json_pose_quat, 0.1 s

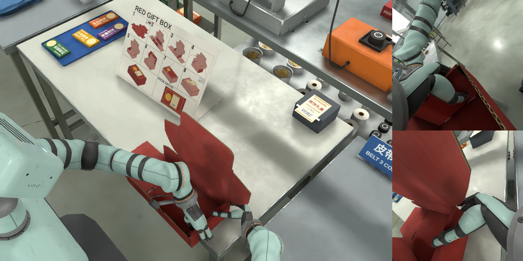R 490 -108 855, -35 89 -30, 89 22 -40, 79, tips 23 -15 101, 19 84 106, 2 69 105. L 384 -110 838, 0 0 -100, -2 100 0, 30, tips 13 -20 104, 17 -62 105, 3 -64 105. Base. Camera 87 -444 1870, 42 46 -78, 73 -68 -1
{"right": {"position": [0.490, -0.108, 0.855], "rotation": [0.551, -0.586, -0.552, -0.221], "gripper": 0.079, "thumb": [0.023, -0.015, 0.101], "index": [0.019, 0.084, 0.106], "middle": [0.002, 0.069, 0.105]}, "left": {"position": [0.384, -0.110, 0.838], "rotation": [0.002, 0.011, -1.000, -0.001], "gripper": 0.030, "thumb": [0.013, -0.020, 0.104], "index": [0.017, -0.062, 0.105], "middle": [0.003, -0.064, 0.105]}, "base": [0.000, 0.000, 0.000]}

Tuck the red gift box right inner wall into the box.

{"right": {"position": [0.488, -0.108, 0.853], "rotation": [0.549, -0.581, -0.558, -0.223], "gripper": 0.064, "thumb": [0.005, -0.006, 0.104], "index": [0.019, 0.085, 0.106], "middle": [0.003, 0.061, 0.104]}, "left": {"position": [0.384, -0.112, 0.838], "rotation": [0.002, 0.006, -1.000, -0.001], "gripper": 0.000, "thumb": [0.016, -0.048, 0.093], "index": [0.017, -0.044, 0.100], "middle": [0.004, -0.054, 0.102]}}
